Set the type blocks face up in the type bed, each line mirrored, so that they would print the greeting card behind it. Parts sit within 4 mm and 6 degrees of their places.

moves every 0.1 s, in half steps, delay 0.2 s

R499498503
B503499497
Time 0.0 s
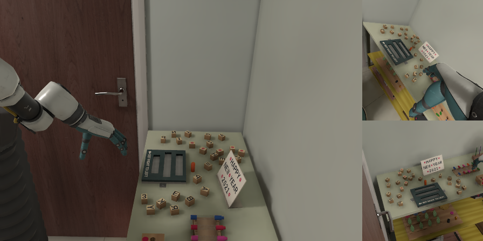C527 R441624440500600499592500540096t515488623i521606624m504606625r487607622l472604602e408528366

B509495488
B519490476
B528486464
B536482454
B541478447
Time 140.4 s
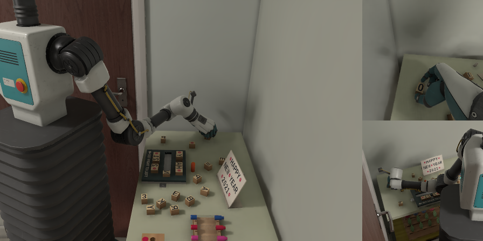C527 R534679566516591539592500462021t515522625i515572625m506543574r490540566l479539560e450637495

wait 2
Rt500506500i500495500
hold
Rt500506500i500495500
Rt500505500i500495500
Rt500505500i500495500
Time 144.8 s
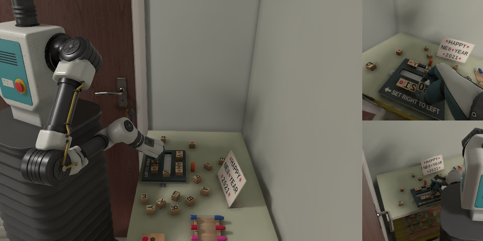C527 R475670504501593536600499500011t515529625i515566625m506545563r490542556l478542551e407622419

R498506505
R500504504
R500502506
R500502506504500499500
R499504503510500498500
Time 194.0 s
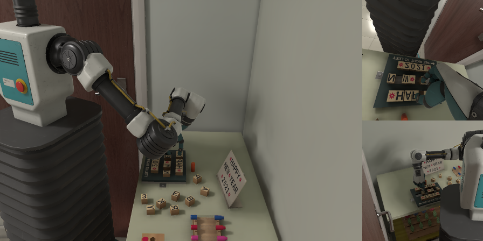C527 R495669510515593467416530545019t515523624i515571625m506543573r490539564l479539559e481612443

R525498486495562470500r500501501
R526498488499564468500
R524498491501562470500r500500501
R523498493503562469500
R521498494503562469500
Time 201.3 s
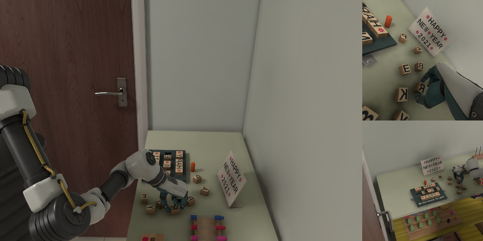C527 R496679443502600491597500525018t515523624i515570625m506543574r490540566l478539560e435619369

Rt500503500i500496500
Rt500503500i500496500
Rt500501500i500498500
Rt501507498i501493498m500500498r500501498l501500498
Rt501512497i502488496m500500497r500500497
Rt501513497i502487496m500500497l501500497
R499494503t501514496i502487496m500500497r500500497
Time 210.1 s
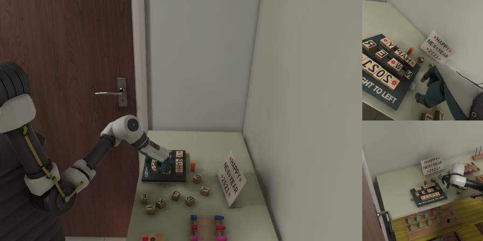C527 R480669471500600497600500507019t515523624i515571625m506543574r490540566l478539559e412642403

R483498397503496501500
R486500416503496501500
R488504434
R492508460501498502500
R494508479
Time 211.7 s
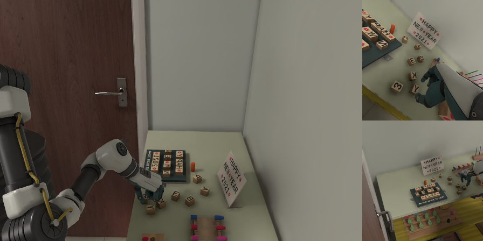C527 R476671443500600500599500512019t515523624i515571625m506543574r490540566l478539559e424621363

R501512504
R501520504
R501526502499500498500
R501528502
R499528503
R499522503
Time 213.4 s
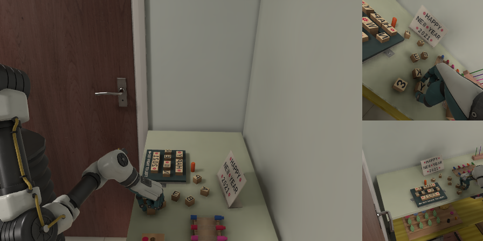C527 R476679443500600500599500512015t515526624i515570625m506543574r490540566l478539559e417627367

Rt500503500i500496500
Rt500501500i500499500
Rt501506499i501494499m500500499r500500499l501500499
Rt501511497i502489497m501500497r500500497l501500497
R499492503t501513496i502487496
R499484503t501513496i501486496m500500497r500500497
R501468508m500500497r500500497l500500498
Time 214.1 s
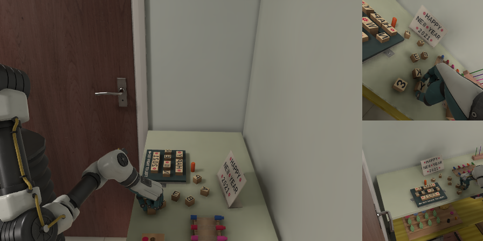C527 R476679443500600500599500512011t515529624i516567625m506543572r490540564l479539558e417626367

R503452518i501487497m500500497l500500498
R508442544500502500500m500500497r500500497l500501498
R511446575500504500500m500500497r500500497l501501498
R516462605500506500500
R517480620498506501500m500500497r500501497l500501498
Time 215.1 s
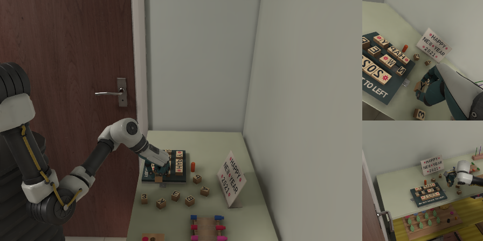C527 R482667476500600500600500506011t515529624i515567625m507544565r490541557l479541552e412642415

R517496620501506497500m500501499r500502499
R513500608502506499500
R512502589
R509508563500504500500
R503512537
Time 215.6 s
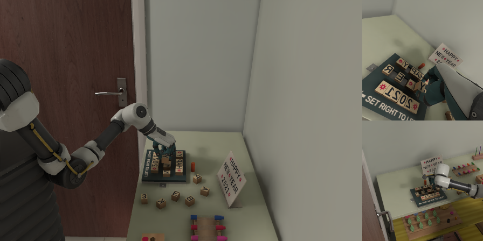C527 R486667504499600500600501501011t515529624i515567625m507545562r490543556l478542551e413636443

R499512515
hold
hold
hold
R498496501
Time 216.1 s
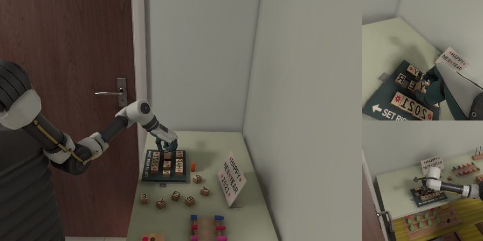C527 R487670511500600500600500500012t515529624i515567625m507545562r490543556l478542551e414634448

R498496501502498499500
R499498496511496496500
R498500490519496493500
R498502488521498494500
R499502492518498497500
R499504496
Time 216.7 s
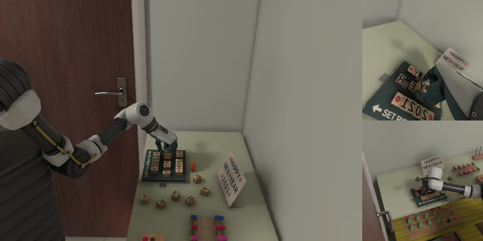C527 R487670510502600508600498502012t515529624i515567625m507545562r490543556l478542551e412637442

R497504499504500500500
R497502497
R498500494t500512497
R499500496493500498500
R498502501485500499500
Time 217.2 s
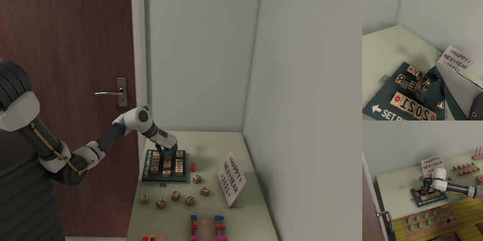C527 R487672510502599514600497502012t515529624i515567625m507545562r490543556l478542551e412638439

R496504508478500499500
R496508508479500501500
R498508505487500500500
R498508501494500500500
R497508499
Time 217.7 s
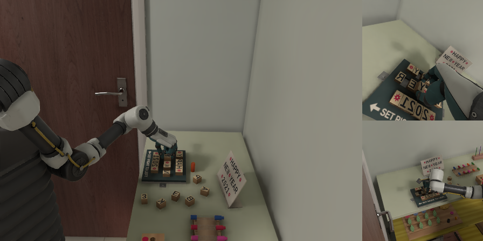C527 R487673510502600501600498502012t515529624i515566625m507545562r490543556l478542551e413636445

R497506499
R497506499
R497506499
R497506499
R497508499
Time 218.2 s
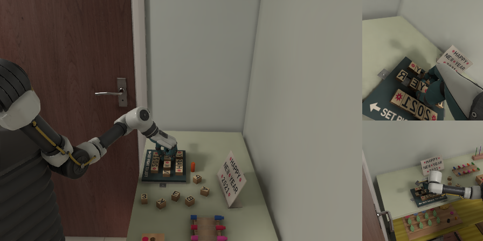C527 R487676510502600500600498502012t514529624i515566625m507545562r490543556l478542551e412636445

hold
hold
R497496499
hold
hold
hold
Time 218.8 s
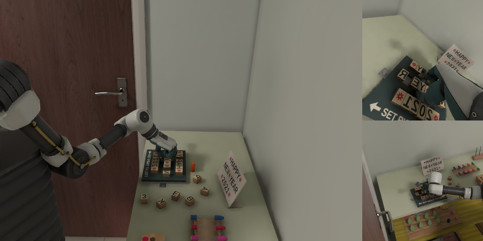C527 R487677510502600500600498502012t514529624i515566625m507545562r490543556l478542551e412636445

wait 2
Rt501509498i501491498
Rt500502500i500498500
Rt500498500i500502500
Rt500496500i500503500
Ri500503500
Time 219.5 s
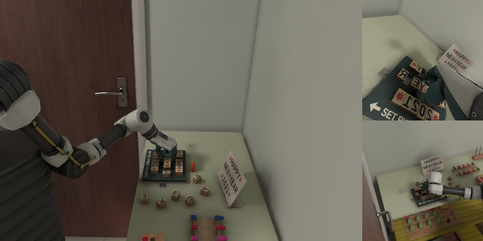C527 R487677510502600500600498502013t514528624i515567626m507545562r490543556l478542551e412636445

hold
Ri500501500
Rt500499500
R498494501
R498488501
R499476498t500498500m500499502r500499502l500499501
R504460492500494500500m500498507r500498504l500498503
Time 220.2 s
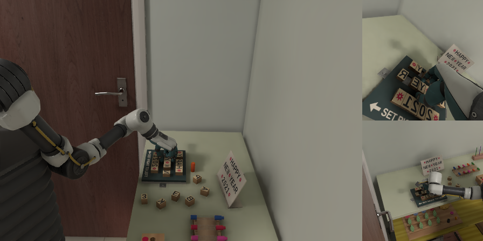C527 R487677510502600500600498502018t514525624i515570625m507545562r490543556l478542551e412636445

R519450482500486500500t501498500m500498507r500496505l501498506
R543460461500470500500m500499507r500498506l500499504
R566476441500456500500m500500502r500500504
R578490428501446502500m500500502r500501503l500500502
R580494429501444502500m500500502r500500502
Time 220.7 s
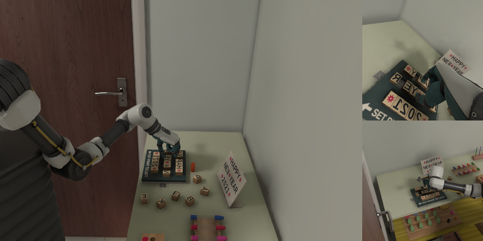C527 R493669505502600500599498516019t515523624i515571625m507543570r490540562l478540556e420637437

R576496433501446502500r500500502
R568496441500450500500m500500502r500500502l501500501
R554498450500458500500m500501502
R539502462500470500500
R525506476500480500500l500499501
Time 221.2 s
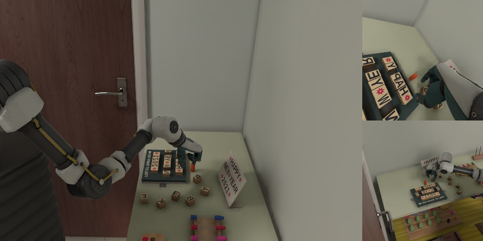C527 R512669489501600500582499557019t515523624i515571625m507543573r490541565l479540558e440631414

R514508486500490500500
R504504494
hold
R497496499502500499500
R498496501
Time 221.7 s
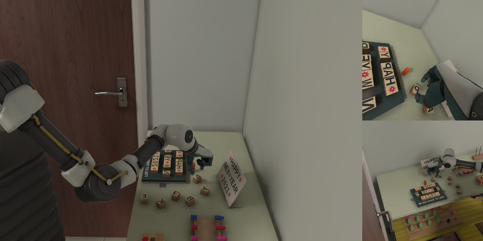C527 R517671485500600500575500567020t515523624i515571625m507544574r490541566l479539559e444628409

hold
hold
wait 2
R496494500
hold
hold
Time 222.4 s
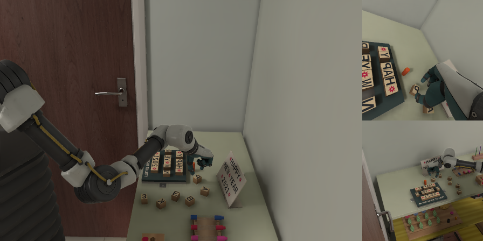C527 R517671485500600501575499567020t515523624i515571625m507544574r490541566l478539559e444628409

hold
R500504500498498501500t500499500i500501500
R502510499
R503518501
R500524500
R498528501
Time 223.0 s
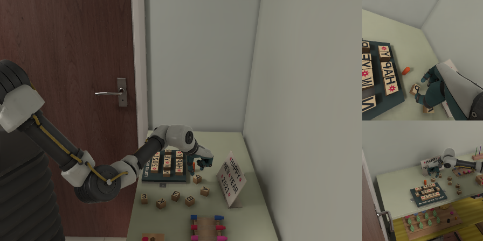C527 R517672485500600500574500567021t515522624i515572625m507544574r490541566l478539559e444628410

R498528501
R498520501
R498512501
R497506499
hold
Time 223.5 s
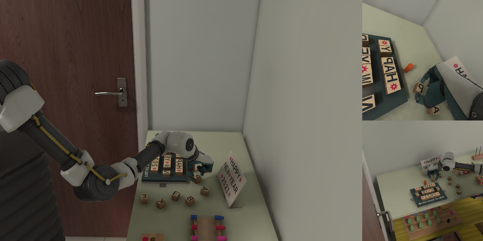C527 R517679485500600500574500567021t515522624i515572625m507544574r490541566l478539559e442629412

hold
hold
Rt500504500i500495500
R498496501
Ri500494500
Rt500503501i500494500
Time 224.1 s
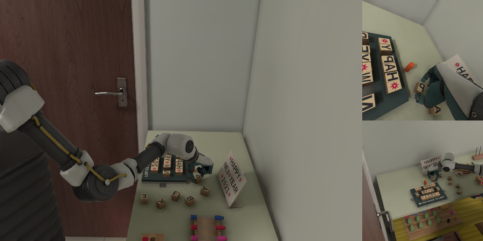C527 R517679485500600500574500567017t515524624i515568626m507544574r490541566l478539559e442630412

Rt500503501i500494500
Rt500499500i500498500
Rt500506498i501494498m499500499r500500499l500500499
Rt501511496i502489496m500500497r500500497l501500497
R498494501t501515496i502487496
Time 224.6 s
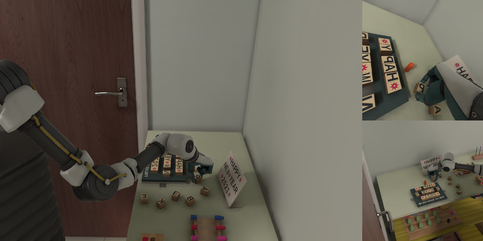C527 R517679485500600500574500567014t515525625i515564626m507544574r490541566l478539559e442630412

R498488501m500500497r500500497
R496478501t501515497i502487496m500500497r500500497l501501497
R495462504500504500500m500500497
R490450512500510500500m500500497r500500497
R478444532500524500500m500500497r500500497l500500498
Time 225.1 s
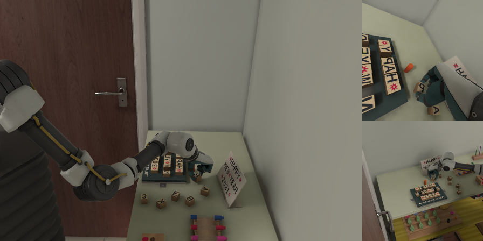C527 R517676485500600500574500567012t515527624i515564625m507544569r490540561l479540555e442629411

R464448552500538500500
R453464569500552500500m500500497r500501497l500500498
R448478577498558501500
R446492580498558501500t502514496m500500497l500501499
R448496577500556500500
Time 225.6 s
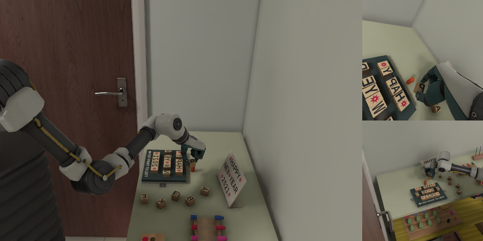C527 R509667497500600501592500539012t515527624i515564625m507544565r490541557l479540552e434633428

R454502566500550500500m500501498r499501499
R463506550500540500500
R477510530497524499500r499501499l500501499
R485512516499512498500
R493506505
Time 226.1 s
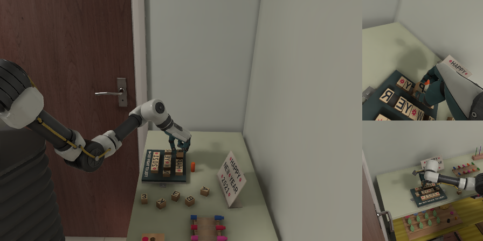C527 R500668512500600500600500502013t515527624i515564625m507545562r490542556l478541551e423630449

R496502500500502500500
R497498499
R497496499500500500500
hold
R497496499
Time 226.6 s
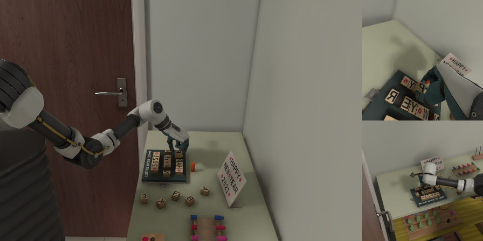C527 R499669513500600500600500500013t515527624i515564625m507545562r490542556l478542551e422630451

R500496500504500500500
R503498503513500500500
R505500502519502499500
R501502497521502499500
R499502496516500498500
R496504495
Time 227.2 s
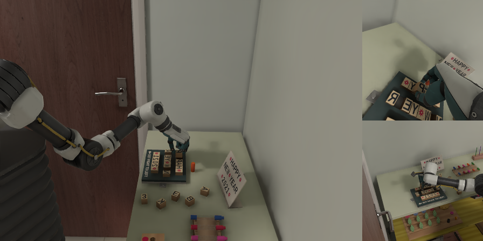C527 R500670513500600508600500499013t515527624i515564625m507545562r490542556l478542551e423632447

R497502497
R498500494
R498498490
R498498488498500501500
R498500494491500499500
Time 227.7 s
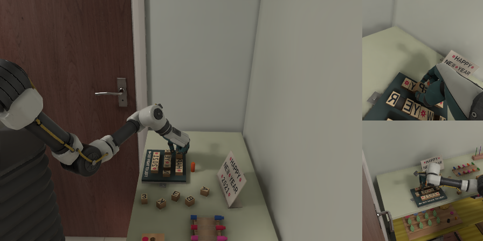C527 R500671512501599514600499500013t515527624i515564625m507545562r490542556l478542551e422633444

R497502503483500500500
R496504508478500499500
R496506508481500501500
R497508503489500500500
R498508501496500500500
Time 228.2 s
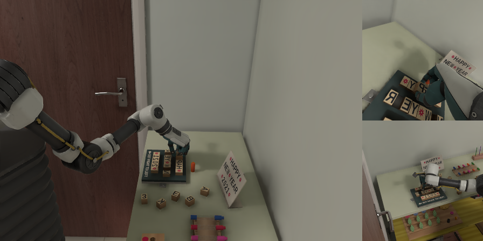C527 R500673512501600503600499500013t515527624i515564625m507545562r490542556l478542551e423631449

R497508499
R497506499
R497506499
R497506499
R497508499
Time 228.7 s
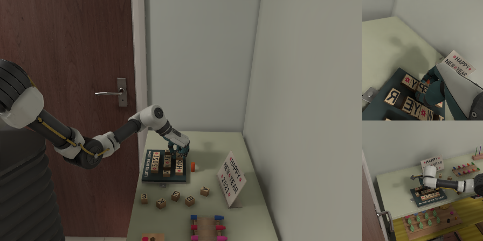C527 R500675512501600500600499500013t515527624i515564625m507545562r490542556l478542551e423630450

R497506499
R497504499
hold
hold
Rt501513497i502488497r500501500
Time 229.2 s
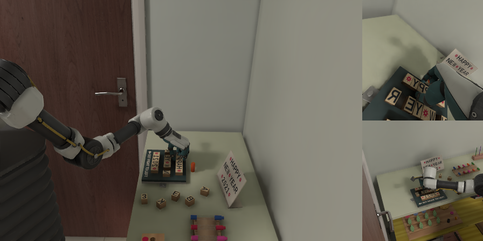C527 R500677512501600500600499500013t515527624i515564625m507545562r490542556l478542551e423630450

Rt500506499i500494499
Rt500499500i500501500r500499500
Rt500497500i500502500r500499500
Rt500496500i500504500
Rt500496500i500504500
hold
Ri500503500
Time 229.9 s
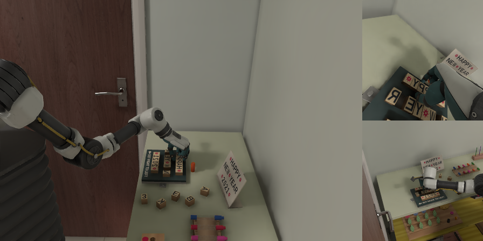C527 R500677512501600500600499500017t515523624i515566625m507545562r490542556l478542551e423630450

hold
R497490499
R497484499
R499468496
R502454489500504500500t500501500i500501500m500499504r500500503l500499503
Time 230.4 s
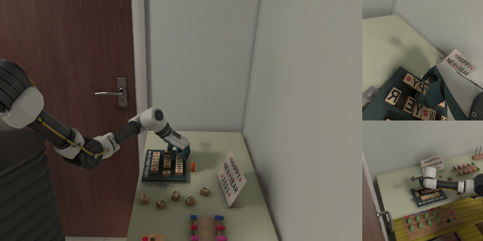C527 R500676512501600500600499500021t515521624i515570625m507545562r490542556l478542551e423630450

R515452467502512499500m500498507r500499503
R530466438504520500500m500498508r500499507l501498506
R542482412504526500500m500499507l500499503
R548492399506530500500m499501505
R549494396506532500500m500500502r500499503l500500502
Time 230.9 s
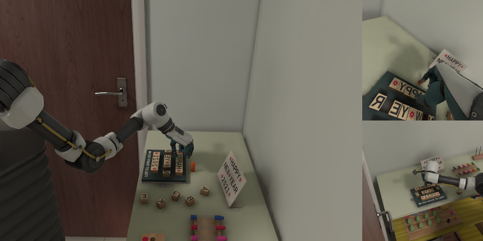C527 R505669502501600502599500489020t515522624i515571625m507543571r490541562l478540556e427632443

R549496396506532498500m500501502r500500502
R547496402504530499500r500500502
R544498405504530499500l501500502
R538498418504526499500r500500501
R530500431504522499500
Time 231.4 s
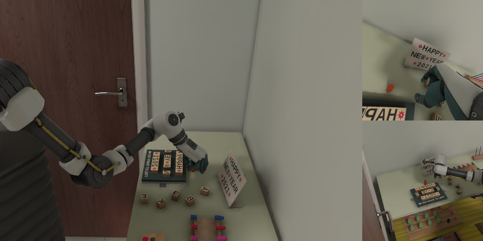C527 R517669478503600506593500464020t515522624i515571625m507544574r490540565l478540558e436632426

R520504452502514499500
R511508472502508499500
R504506488
hold
hold
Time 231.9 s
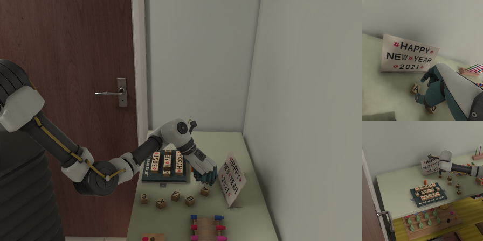C527 R523670467504600508588500453020t515522624i515571625m507544574r490540566l479539559e440630418

hold
R500502500t500499500i500501500
R502510499
R502518499
R500524500
R497526499
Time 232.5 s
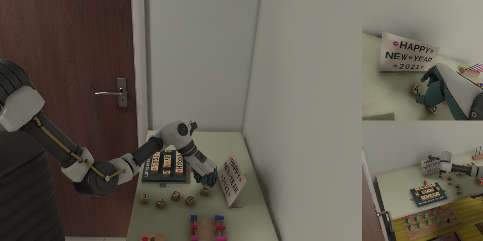C527 R523672467504600508588500453021t515522624i515572625m507544574r490540566l479539559e440631418

R498526501
R497520499
R498514501
hold
hold
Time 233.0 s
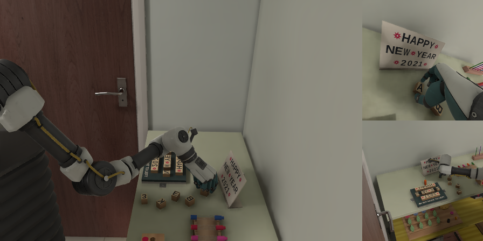C527 R523679467504600508588500453022t515521624i515572625m507544574r490540566l479539559e439631420

hold
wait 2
Rt500505500i500495500
hold
Rt500505500i500495500
Rt500504500i500494500
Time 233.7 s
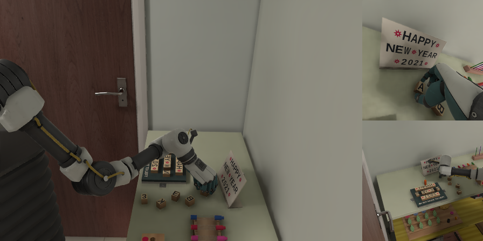C527 R523679467504600508588500453017t515525624i515569626m507544574r490540566l479539559e439631420

Rt500504500
Rt500501500i500498500
Rt500506498i501494498m500500499r500500499l500500499
Rt501511497i502489496m500500497r500500497l500500497
Rt501514496i502486495
Rm500500497r500500497
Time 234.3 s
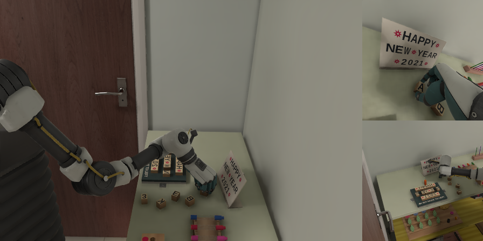C527 R523679467504600508588500453013t515527624i515565626m507544574r490540566l479540559e439631420

R498492501t501515496m500500497r500500497l501501498
R498484501m500500497l501501498
R495468504m500500497r500500497l501501498
R491450510497498499500m500500497r500500497l500500498
R479442529498492501500
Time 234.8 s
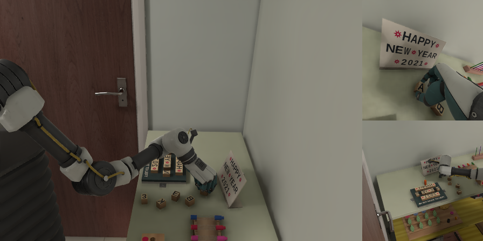C527 R523678467504600508588500453012t515528624i515565625m507544569r490540561l479540555e439631420

R463444554500486500500m500500497r500501497l500500498
R446458578500480500500
R435476590500476500500m500500497l500501498
R432488598500474500500
R433494600500474500500m500501498r500501499
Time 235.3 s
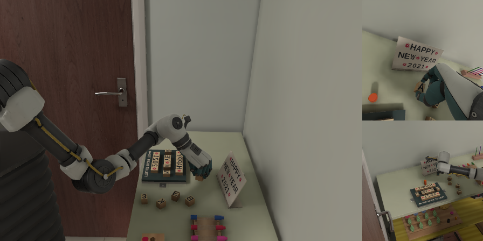C527 R516667478503600508593500463012t515528624i515565625m507544565r490541557l479541552e434633427

R433496600500474500500
R430496599500474500500
R431496596502474499500r499502499
R433496595502474499500
R442500584500478500500
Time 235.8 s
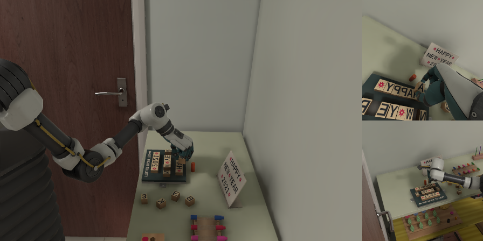C527 R499666502501600508599500483012t515528624i515565625m507545563r490542556l478541551e421634443

R451502569500482500500
R462508548500486500500
R476512528502492499500
R487512511502496499500
hold
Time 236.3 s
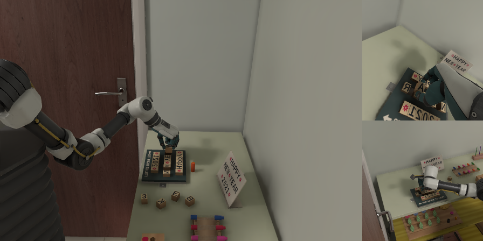C527 R488668520500600508600500499012t515528624i515565625m507545562r490543556l478541551e414632452

hold
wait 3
R499496498
hold
hold
hold
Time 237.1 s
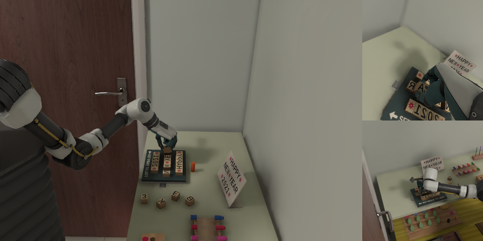C527 R487670520500600509600500500012t515528624i515565625m507545562r490543556l478541551e414632452

R499496498504500500500
R500498496513502501500
R502500493520502501500
R500502494522502501500
R498504494515502499500
R497504497508500499500
